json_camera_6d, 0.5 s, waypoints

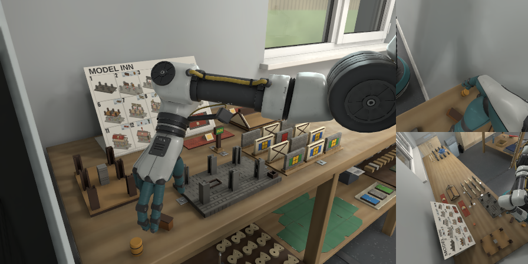R -61 143 517, 2 92 40, -41 37 -83, 96, tips 15 -12 123, 23 106 124, 6 106 125, -10 40 66, -21 39 60. Base. Camera 400, -2 -92 -40
{"arm": {"position": [-0.061, 0.143, 0.517], "rotation": [0.910, 0.147, -0.389, -0.415, 0.372, -0.830], "gripper": 0.096, "thumb": [0.015, -0.012, 0.123], "index": [0.023, 0.106, 0.124], "middle": [0.006, 0.106, 0.125], "ring": [-0.010, 0.040, 0.066], "little": [-0.021, 0.039, 0.060]}, "base": [0.000, 0.000, 0.000]}

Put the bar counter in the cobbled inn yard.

{"arm": {"position": [-0.058, 0.142, 0.516], "rotation": [0.910, 0.150, -0.388, -0.415, 0.371, -0.831], "gripper": 0.096, "thumb": [0.015, -0.005, 0.124], "index": [0.023, 0.097, 0.125], "middle": [0.006, 0.099, 0.125], "ring": [-0.010, 0.040, 0.066], "little": [-0.021, 0.039, 0.060]}, "base": [0.007, -0.004, 0.008]}
